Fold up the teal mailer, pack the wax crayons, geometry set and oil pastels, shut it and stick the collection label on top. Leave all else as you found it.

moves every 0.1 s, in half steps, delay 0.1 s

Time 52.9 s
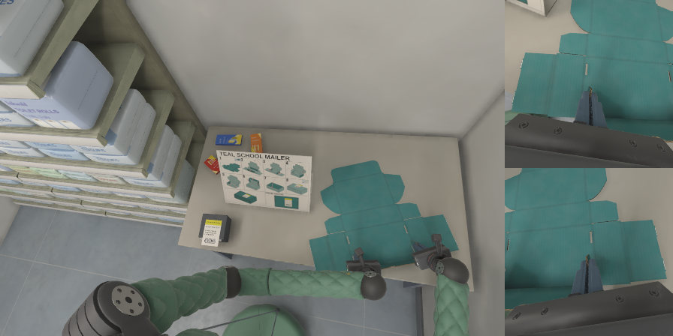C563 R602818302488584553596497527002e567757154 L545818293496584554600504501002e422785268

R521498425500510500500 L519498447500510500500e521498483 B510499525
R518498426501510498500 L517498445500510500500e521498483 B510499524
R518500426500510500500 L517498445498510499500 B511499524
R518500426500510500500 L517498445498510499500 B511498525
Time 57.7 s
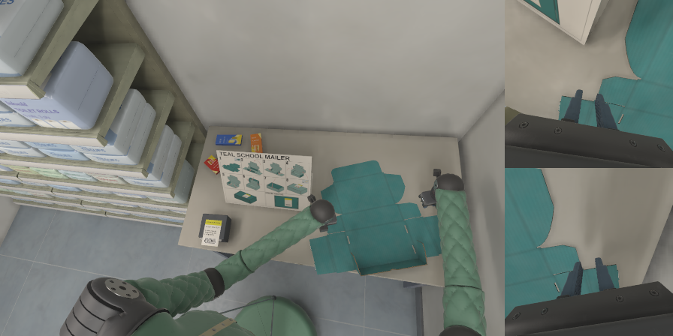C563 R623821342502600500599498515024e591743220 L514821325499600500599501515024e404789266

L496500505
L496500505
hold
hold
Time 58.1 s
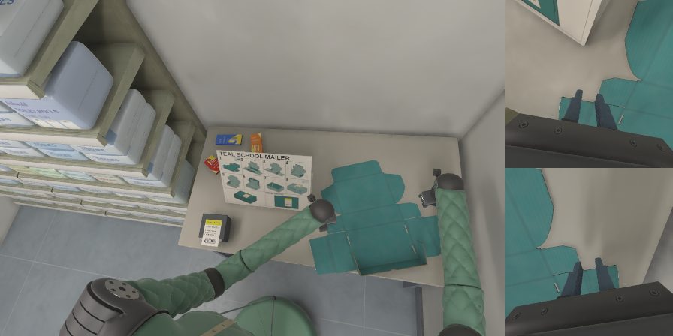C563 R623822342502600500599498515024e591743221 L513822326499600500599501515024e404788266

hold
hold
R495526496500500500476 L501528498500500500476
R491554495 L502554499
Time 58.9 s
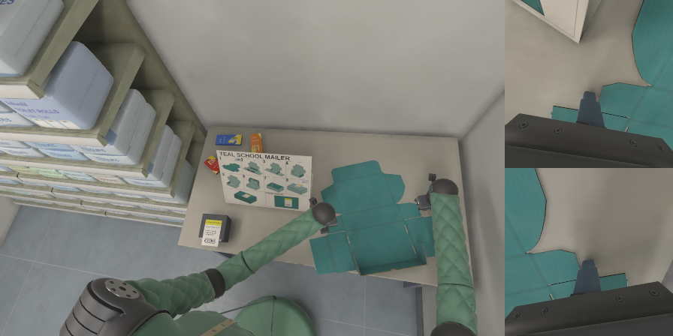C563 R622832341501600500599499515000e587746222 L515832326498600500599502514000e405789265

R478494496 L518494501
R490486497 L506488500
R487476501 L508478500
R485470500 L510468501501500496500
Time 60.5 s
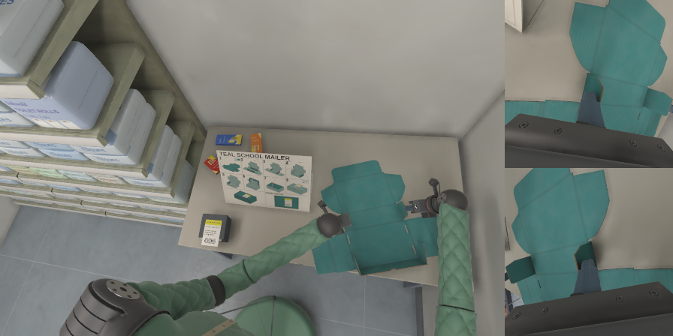C563 R600819339461590519592537513000e585754208 L537819329532590529592463514000e406789260

R444518491502500492500 L550518505500500508500
R453526491500500484500 L545526504498500516500
R466530495492496475500 L531530502486504521500
R474528495485494473500 L520526501478506521500
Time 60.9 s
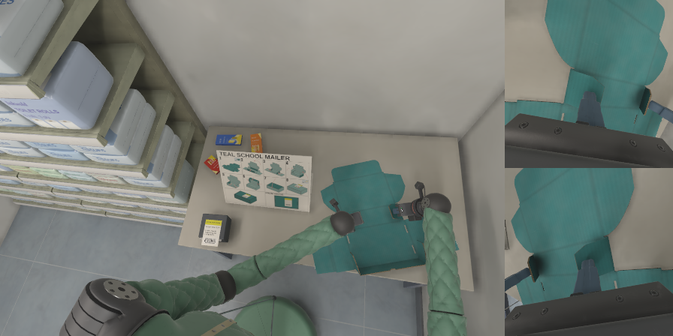C563 R589823337466592519594532513000e582758203 L547823331527592528594468514000e418787264

R485516500488496482500 L508516502482504514500
hold
hold
hold
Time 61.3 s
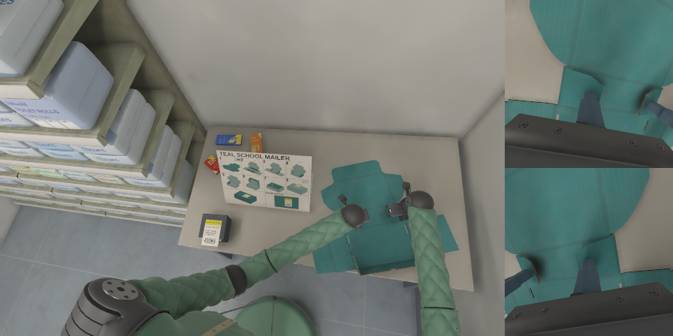C563 R586827337477597511597521514000e581758206 L551827332518597517597480514000e426784268

hold
hold
hold
hold
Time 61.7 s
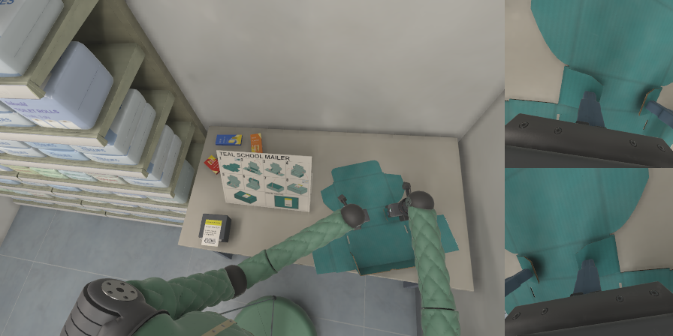C563 R586827336477597511597521514000e581758206 L550827331518597517597480514000e426784268

hold
hold
hold
hold
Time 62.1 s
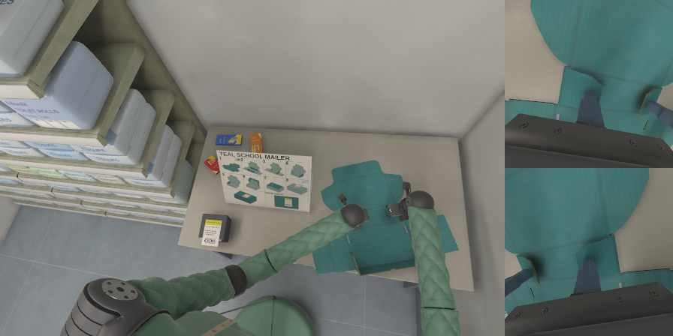C563 R586827337477597511597521514000e581758206 L551827331518597517597480514000e426784268

R496496499
R494498500
hold
hold
hold
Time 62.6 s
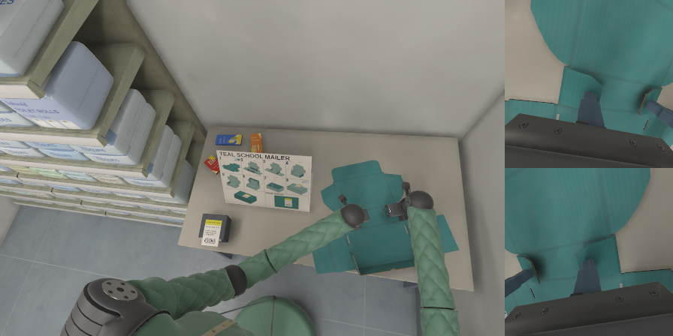C563 R586827337477597511597521514000e581758206 L550827331518597517597480514000e426784268

R526480505506504522536 L468482497514498479540
R551464512513508545500 L439466496526494459540
R565462512511506536500 L422468491522496467540
R556472509501500511500 L436470491507502489540e434510492
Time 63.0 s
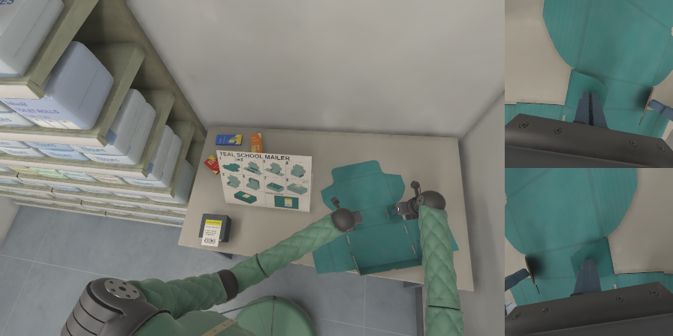C563 R590825338467593514594531513000e582757207 L546825331527594523594470514004e414788262

R551468510478494488500 L452460493492522512523e475496547
R542458514455488475500 L469444493482544528500
R531450523442482468500 L482434491480558534500
R518456526441482467500 L492442483482562535500
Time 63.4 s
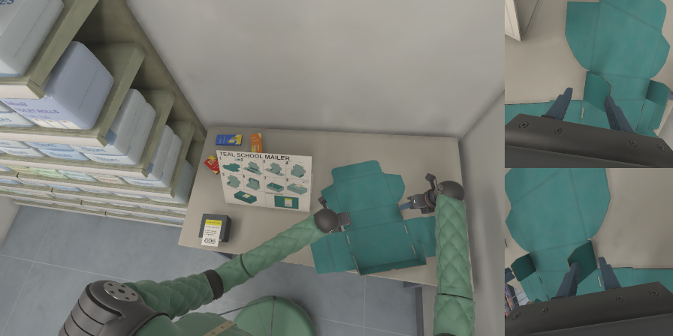C563 R602817340465594502593535511036e586749219 L534815329530593519595469500059e404788268

R495468532438482469500 L513452466490566528500
R476486535438484470500 L532466453498568522500
R463506529443484474500 L547480442503570518500
R466522511454486477500 L553488442506570514500
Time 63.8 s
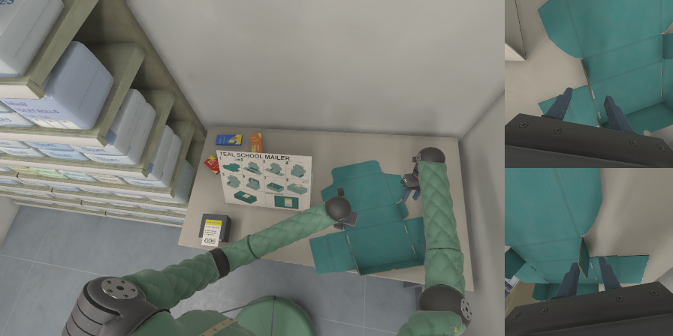C563 R603813348487590458597520512036e581735249 L537807323514599502590488458059e411783285

R479542480473492486500 L558492441507570512500
R491550458489498493500 L560492442507568512500
R498538462 L561494442507568512500
L560506442507568512500
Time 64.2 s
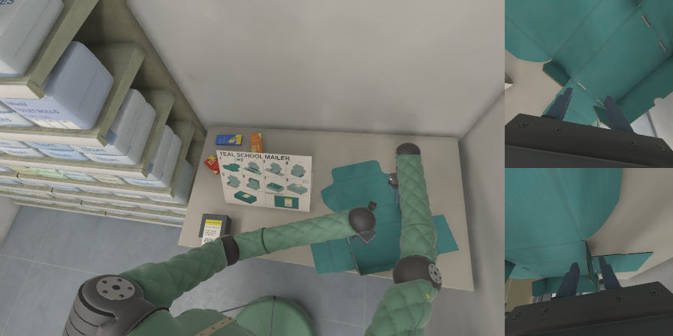C563 R599821345498579439598513513036e570733262 L549805312506600503558499419059e423776295

L548540455506560510500
R494496498 L537574464504548507500
L517598482503526505500e527490499
L505604491
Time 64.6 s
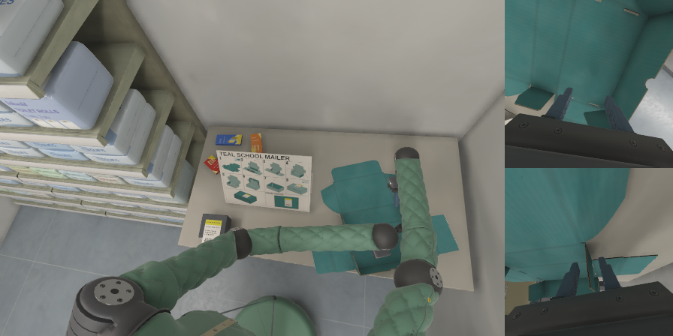C563 R599824344499579439598512514036e569734262 L560814302499600507518507402059e434771299

L499586498
L496558499
L498528499
hold
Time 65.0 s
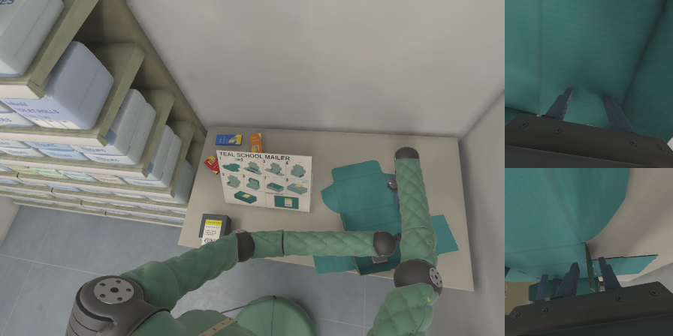C563 R599823344499579439598512514036e569734262 L561832301498600507514507401059e436771297

hold
hold
R496496499500500500464
hold
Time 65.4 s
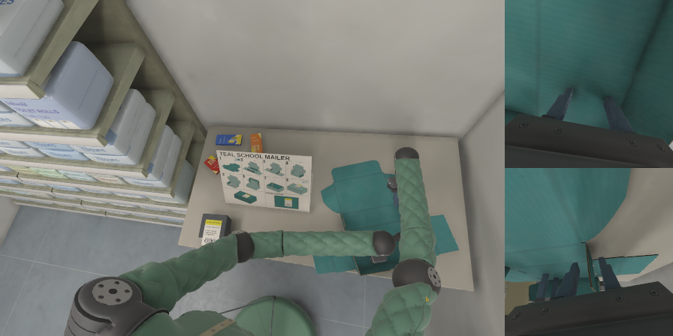C563 R598823344499579439598512514036e569734262 L561832301499600506514506401058e436771297

L496512499
hold
hold
hold
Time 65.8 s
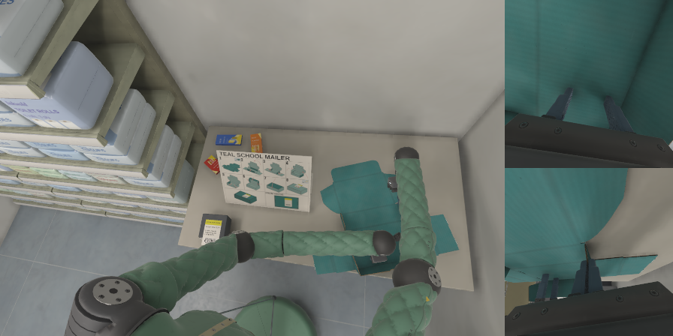C563 R599823344499579439598512514002e569734262 L561832301499600505514505401058e436771297

hold
hold
R497494495502500501500
R499490489516500502500
R502484484530500504500e553518427
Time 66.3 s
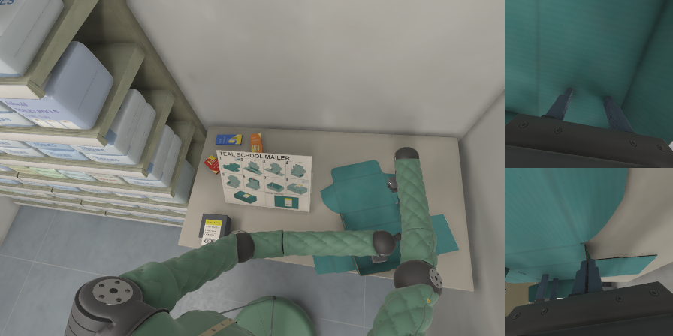C563 R599823344499580441598511514002e570734261 L561832301499600505513505401058e436772297

R506482479536500504500
R507482475542500505500
R504480470555500511500
R503480466564498515500
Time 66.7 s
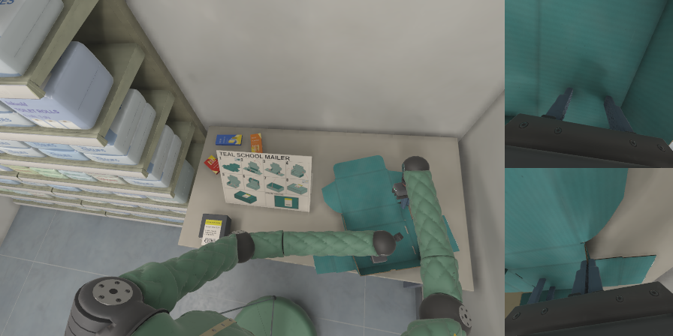C563 R600820340497594466598510518002e583740240 L562832300499600505513505401059e436771297

R504482462568496517500
R503488457568496517500
R504494455569496515500
R504500455569494515500
